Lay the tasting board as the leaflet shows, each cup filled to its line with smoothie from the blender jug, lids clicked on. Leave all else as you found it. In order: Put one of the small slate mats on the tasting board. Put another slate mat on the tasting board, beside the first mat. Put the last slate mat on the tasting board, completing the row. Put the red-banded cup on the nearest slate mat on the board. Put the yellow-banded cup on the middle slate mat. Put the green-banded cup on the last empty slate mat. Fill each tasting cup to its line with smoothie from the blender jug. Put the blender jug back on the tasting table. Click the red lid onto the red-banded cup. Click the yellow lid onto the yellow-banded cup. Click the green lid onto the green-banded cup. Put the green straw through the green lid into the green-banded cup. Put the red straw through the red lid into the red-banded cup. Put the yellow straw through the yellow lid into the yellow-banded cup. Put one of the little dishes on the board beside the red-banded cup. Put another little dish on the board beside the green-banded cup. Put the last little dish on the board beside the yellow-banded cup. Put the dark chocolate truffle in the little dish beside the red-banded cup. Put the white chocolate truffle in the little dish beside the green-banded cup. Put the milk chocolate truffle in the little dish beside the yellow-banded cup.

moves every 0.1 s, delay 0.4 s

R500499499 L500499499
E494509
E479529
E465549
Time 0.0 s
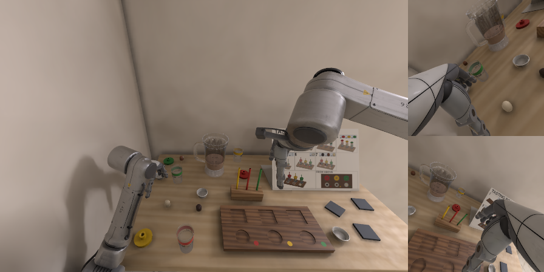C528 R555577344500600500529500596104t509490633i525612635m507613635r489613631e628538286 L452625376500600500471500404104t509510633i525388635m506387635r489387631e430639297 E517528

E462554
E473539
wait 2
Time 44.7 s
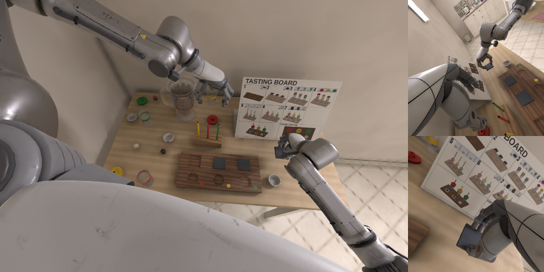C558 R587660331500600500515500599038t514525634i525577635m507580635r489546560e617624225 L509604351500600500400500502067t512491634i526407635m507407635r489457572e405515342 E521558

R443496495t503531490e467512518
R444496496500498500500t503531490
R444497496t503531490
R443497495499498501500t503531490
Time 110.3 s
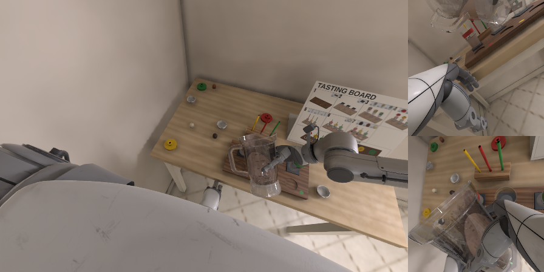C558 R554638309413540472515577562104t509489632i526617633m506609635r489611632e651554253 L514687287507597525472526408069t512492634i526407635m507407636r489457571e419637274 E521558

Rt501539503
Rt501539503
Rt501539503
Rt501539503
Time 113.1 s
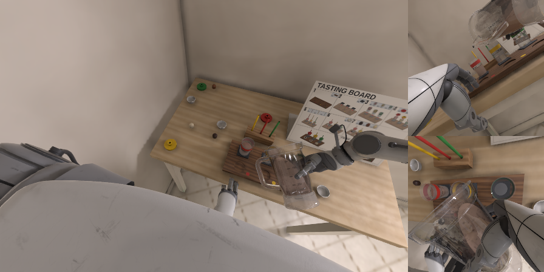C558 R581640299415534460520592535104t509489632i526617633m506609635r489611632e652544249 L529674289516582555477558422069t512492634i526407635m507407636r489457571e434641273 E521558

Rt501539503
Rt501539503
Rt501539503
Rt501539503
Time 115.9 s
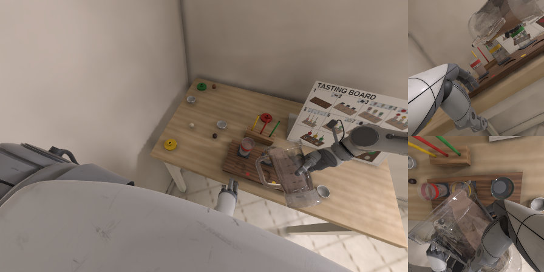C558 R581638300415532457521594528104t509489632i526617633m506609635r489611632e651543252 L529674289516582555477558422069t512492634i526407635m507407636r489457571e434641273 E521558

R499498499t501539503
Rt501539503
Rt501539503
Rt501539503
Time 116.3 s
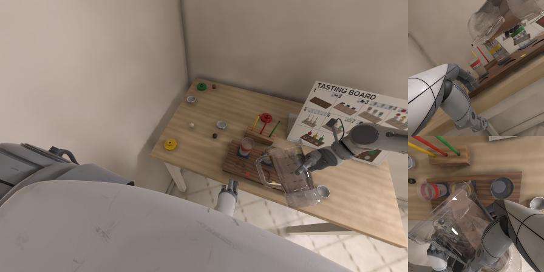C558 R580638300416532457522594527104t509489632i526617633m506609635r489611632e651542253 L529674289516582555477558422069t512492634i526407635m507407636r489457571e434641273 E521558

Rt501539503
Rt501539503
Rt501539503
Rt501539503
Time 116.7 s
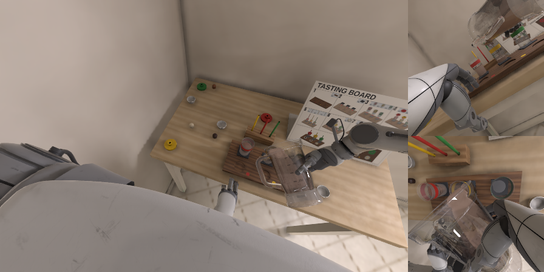C558 R581638300415531457521594526104t509489632i526617633m506609635r489611632e651542253 L529674289516582555477558422069t512492634i526407635m507407636r489457571e434641273 E521558

Rt501539503
Rt501539503
Rt501539503
Rt501539503
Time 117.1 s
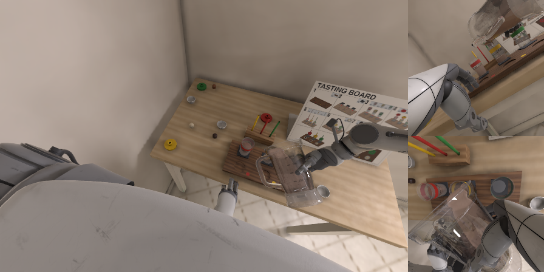C558 R581638300416531457521594526104t509489632i526617633m506609635r489611632e651542253 L529674289516582555477558422069t512492634i526407635m507407636r489457571e434641273 E521558

Rt501539503
Rt501539503
Rt501539503
R498497499499500500500t501539503
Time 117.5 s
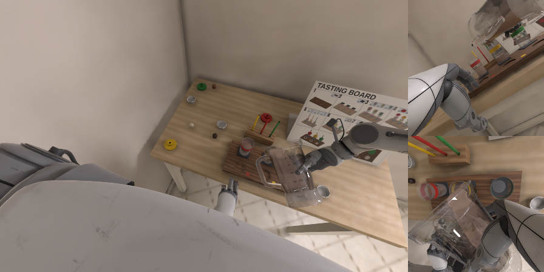C558 R581638300416531457521594526104t509489632i526617633m506609635r489611632e651542253 L529674289516582555477558422069t512492634i526407635m507407636r489457571e434641273 E521558

Rt501539503
Rt501539503
R499498500t501539503
Rt501539503
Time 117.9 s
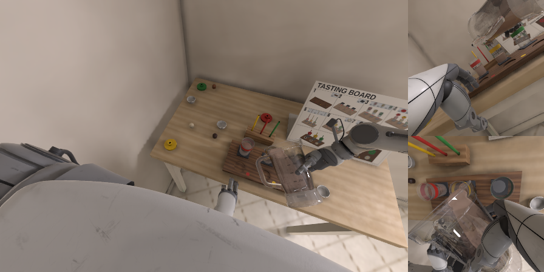C558 R581638300416531457521594526104t509489632i526617633m506609635r489611632e651542253 L529674289516582555477558422069t512492634i526407635m507407636r489457571e434641273 E521558

Rt501539503
Rt501539503
Rt501539503
Rt501539503
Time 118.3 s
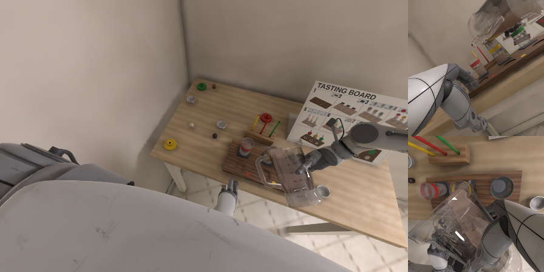C558 R580638300415531456521594525104t509489632i526617633m506609635r489611632e651542253 L529674289516582555477558422069t512492634i526407635m507407636r489457571e434641273 E521558

Rt501539503
Rt501539503
Rt501539503
Rt501539503
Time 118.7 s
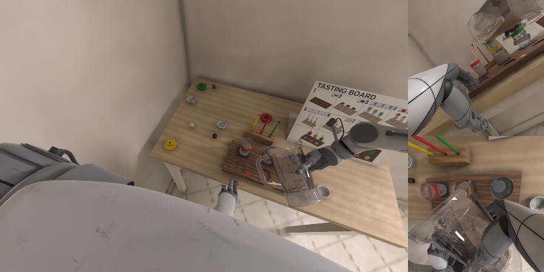C558 R581638300415531456521594525104t509489632i526617633m506609635r489611632e651542253 L529674289516582555477558422069t512492634i526407635m507407636r489457571e434641273 E521558

Rt501539503
Rt501539503
Rt501539503
Rt501539503
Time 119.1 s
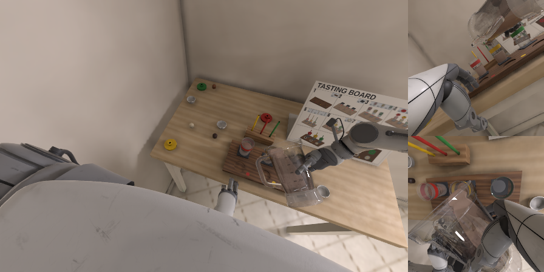C558 R581638300415531456521594525104t509489632i526617633m506609635r489611632e651542253 L529674289516582555477558422069t512492634i526407635m507407636r489457571e434641273 E521558

Rt501539503
Rt501539503
Rt501539503
Rt501539503
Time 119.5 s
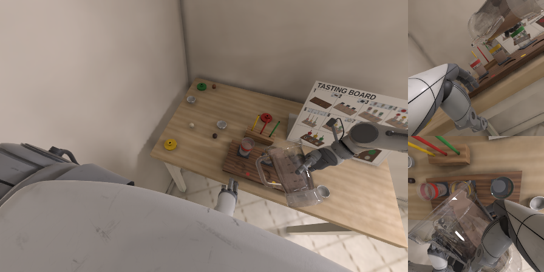C558 R581638300415531456521594525104t509489632i526617633m506609635r489611632e651542253 L529674289516582555477558422069t512492634i526407635m507407636r489457571e434641273 E521558

Rt501539503
R499500498502500500500t501539503
R499506496509500501500t501539503
R499509495514500502500t501539503
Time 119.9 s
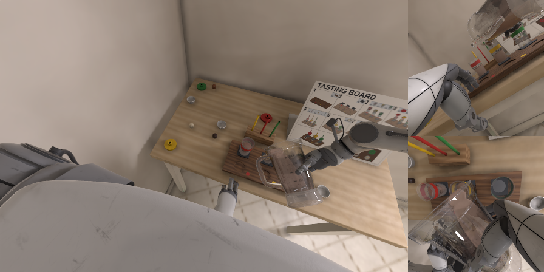C558 R581638300415531456521594525104t509489632i526617633m506609635r489611632e651542253 L529674289516582555477558422069t512492634i526407635m507407636r489457571e434641273 E521558

R499505494516500503500t501539503
R500500496515500503500t501539503
R499495497512501502500t501539503
R499493498509501501500t501539503
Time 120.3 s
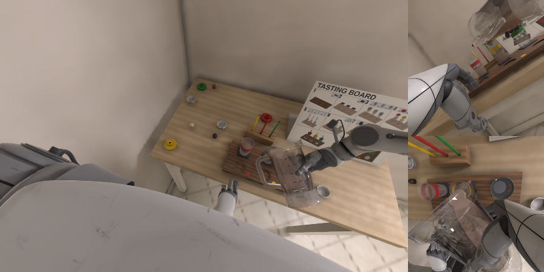C558 R581639300415533458521593531104t509489632i526617633m506609635r489611632e652543251 L529674289516582555477558422069t512492634i526407635m507407636r489457571e434641272 E521558

R499494499506500501500t501539503
R498496499504500501500t501539503
R499497500t501539503
R499497500501500500500t501539503
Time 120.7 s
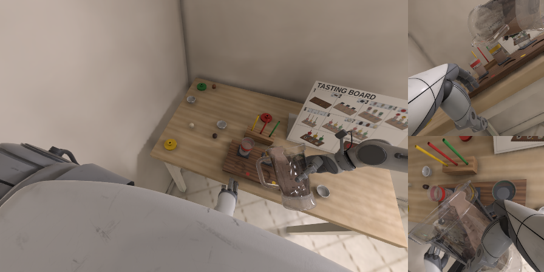C558 R581641299414537465517585549104t509489632i526617633m506609635r489611632e654544243 L529674290516582555477558422069t512492634i526407635m507407636r489457571e434641273 E521558

R499497499501500500500t501539503
R498497499t501539503
Rt501539503
Rt501539503
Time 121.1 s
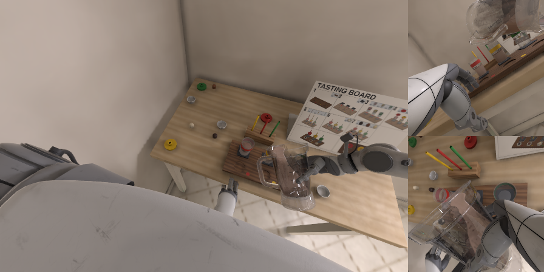C558 R581640299414539468516582555104t509489632i526617633m506609635r489611632e655544240 L529674290516582555477558422069t512492634i526407635m507407636r489457571e434641273 E521558

Rt501539503
Rt501539503
Rt501539503
Rt501539503
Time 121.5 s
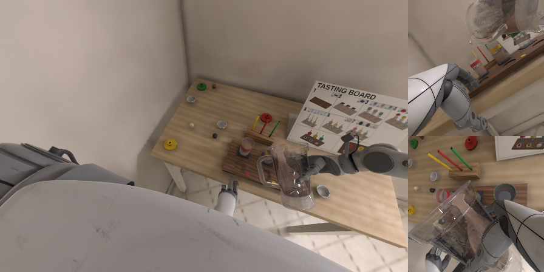C558 R581640299414539468516581556104t509489632i526617633m506609635r489611632e655544239 L529674290516582555477558422069t512492634i526407635m507407636r489457571e434641273 E521558

Rt501539503
Rt501539503
Rt501539503
Rt501539503
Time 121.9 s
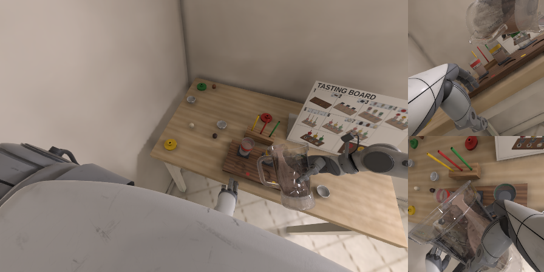C558 R581640299414539468516581556104t509489632i526617633m506609635r489611632e655544239 L529674290516582555477558422069t512492634i526407635m507407636r489457571e434641273 E521558

Rt501539503
Rt501539503
Rt501539503
Rt501539503
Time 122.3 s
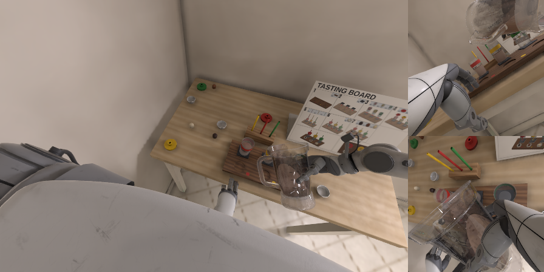C558 R581640299414539468516581556104t509489632i526617633m506609635r489611632e655544239 L529674290516582555477558422069t512492634i526407635m507407636r489457571e434641273 E521558

R499497499t501539503 L500500499
R504491497499500500500t501539503 L507500497500499500500e511502499
R512485494497500500500t501539503 L516499493500497500500
R526489489t501539503 L526499489500495500500e530505473
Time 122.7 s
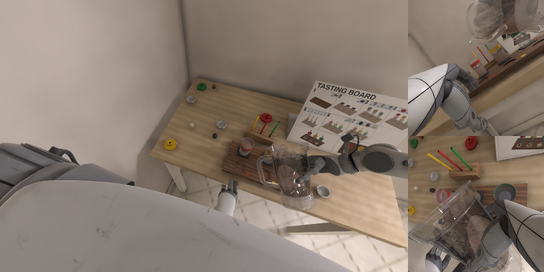C558 R581640299414539468516581556104t509489632i526617633m506609635r489611632e655544239 L529674290516582555477558422069t512492634i526407635m507407636r489457571e434641273 E521558

R539497485498500500500t501539503 L533500486500493500500e538504463
R544504483t501539503 L535500486500492500500
R542507483t501539503 L533499487500492499500
R533506487500500500500t501539503 L527499490500494499500
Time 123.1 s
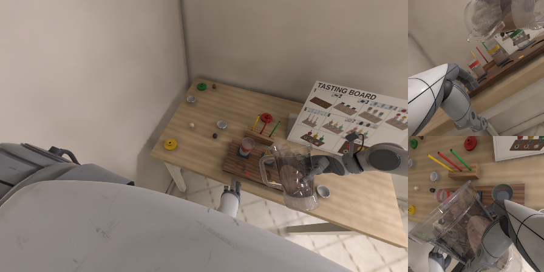C558 R583637298414539468516582555104t509489632i526617633m506609635r489611632e655541237 L533674288515582556478558421069t512492634i526407635m507407636r489457571e439642271 E521558

R524503491502500500500t501539503e500498492 L519499493499496500500
R512504496496500498500t501539503e500502505 L509499496499498500500
R502506500488500497500t501539503e499504518 L502499498
R497502502484499497500t501539503 Le503497501
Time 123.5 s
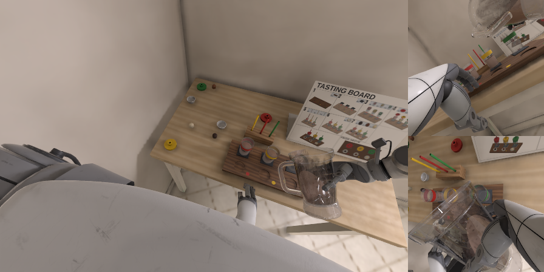C558 R600638292413538467516583553104t509489632i526617633m506609635r489610632e656540229 L547674284508582557488558419069t512492634i526407635m507407636r489457571e455643258 E521558

R497495503485499497500t501539503
R499490503488500497500t501539503
R498491501490500498500t501539503
R498492501493499499500t501539503
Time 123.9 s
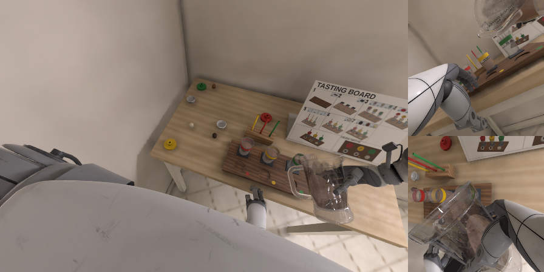C558 R607641290414537466518586548104t509489632i526617633m506609635r489610632e655540230 L552674282506582557491557419069t512492634i526407635m507407636r489457571e462642255 E521558

R498495501495499499500t501539503
R498496501497500499500t501539503
R498497500t501539503
Rt501539503
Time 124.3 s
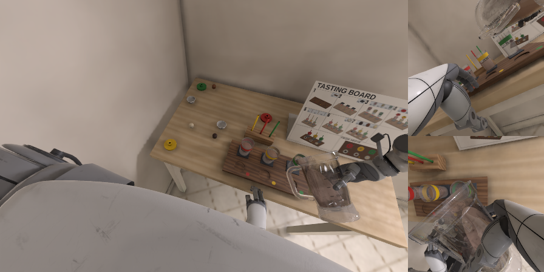C558 R607639290415533459521593531104t509489632i526617633m506609635r489610632e655539236 L552674281506582557491557419069t512492634i526407635m507407636r489457571e463642254 E521558

Rt501539503
Rt501539503
Rt501539503
Rt501539503
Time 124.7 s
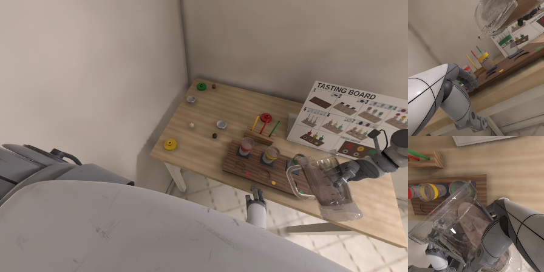C558 R607638291416532457522594527104t509489632i526617633m506609635r489610632e655539238 L552674281506582557491557419069t512492634i526407635m507407636r489457571e463642254 E521558

Rt501539503
Rt501539503
Rt501539503
Rt501539503
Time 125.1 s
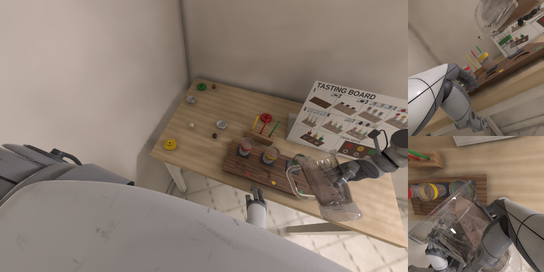C558 R607638291416532457521594527104t509489632i526617633m506609635r489610632e654539238 L552674282506582557491557419069t512492634i526407635m507407636r489457571e463642254 E521558

Rt501539503
Rt501539503
R499497499499500500500t501539503
Rt501539503
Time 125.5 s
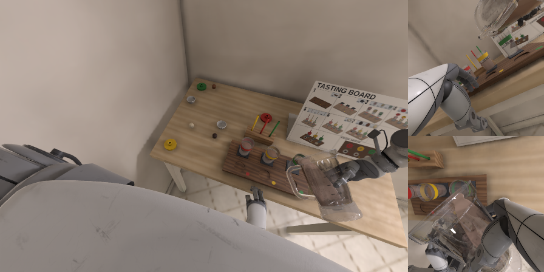C558 R607638291416532457521594527104t509489632i526617633m506609635r489610632e655539238 L552674282506582557491557419069t512492634i526407635m507407636r489457571e463642254 E521558

R498497500499500500500t501539503
R498497500498500500500t501539503
R498497500t501539503
R499497500498500499500t501539503
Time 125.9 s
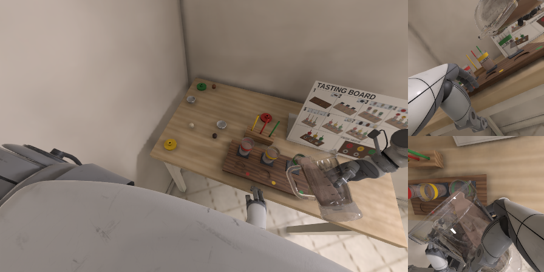C558 R607638290416532457521594527104t509489632i526617633m506609635r489610632e655539238 L552674282506582557491557419069t512492634i526407635m507407636r489457571e463642254 E521558

R499496500t501539503
Rt501539503
R498496500499500500500t501539503
R498496500498500500500t501539503
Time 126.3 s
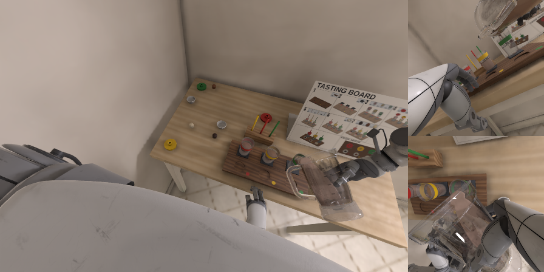C558 R607638291415531456521594525104t509489632i526617633m506609635r489610632e654539239 L552674282506582557491557419069t512492634i526407635m507407636r489457571e463642254 E521558

R499497500498500500500t501539503
R499497500t501539503
R499497500498500499500t501539503
R498496500t501539503
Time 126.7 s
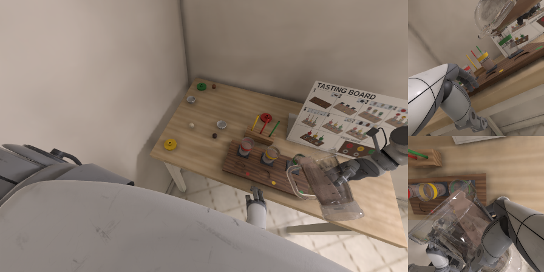C558 R607637291416531456522595523104t509489632i526617633m506609635r489611632e654539239 L552674282506582557491557419069t512492634i526407635m507407636r489457571e463642254 E521558

R498496500t501539503
R498496500499500500500t501539503
R499496500498500500500t501539503
Rt501539503
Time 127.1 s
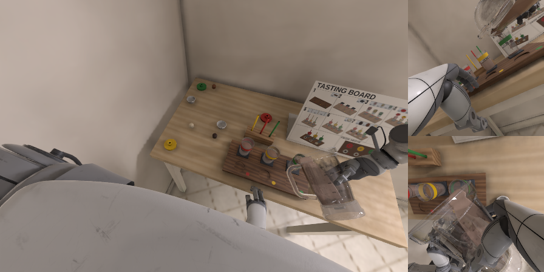C558 R607637291416530455522595521104t509489632i526617633m506609635r489610632e654539240 L552674282506582557491557419069t512492634i526407635m507407636r489457571e463642254 E521558

Rt501539503
R498497499499500500500t501539503
Rt501539503
Rt501539503
